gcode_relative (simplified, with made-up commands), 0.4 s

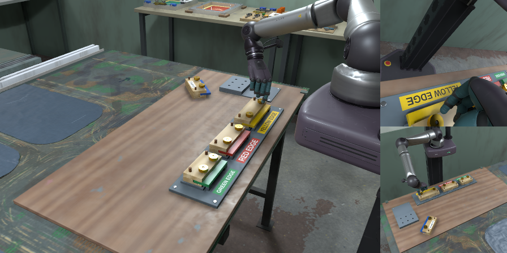R 435 -247 69, 1 0 -100, -79 62 -1, 20, tips 15 23 124, 15 71 126, 7 44 69, -10 41 62, -22 40 56. Base. Camera -96 808 602, 55 -67 -50, -77 -64 1

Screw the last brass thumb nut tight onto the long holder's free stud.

G91 G1 X0.2 Y0.0 Z0.4 A-0.2 B-0.1 C50.8 S19.0
M100 (middle) 0.0 -0.4 1.2
M100 (ring) 0.1 0.4 1.7
M100 (little) -0.4 0.1 1.4
